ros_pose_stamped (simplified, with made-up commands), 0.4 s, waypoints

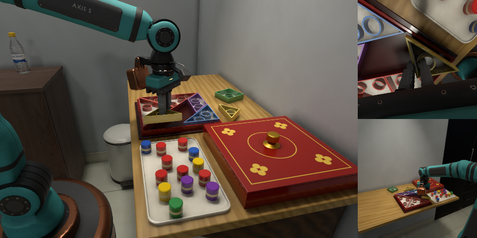R 517 58 61, 0 0 -100, -62 -79 0, 12. Camera 499 -579 366, 8 88 -46, 100 -10 0
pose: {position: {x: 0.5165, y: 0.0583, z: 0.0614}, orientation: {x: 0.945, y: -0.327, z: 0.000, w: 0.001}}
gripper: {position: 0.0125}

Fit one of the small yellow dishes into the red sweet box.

pose: {position: {x: 0.5167, y: 0.0589, z: 0.0546}, orientation: {x: 0.947, y: -0.322, z: 0.000, w: 0.001}}
gripper: {position: 0.0079}
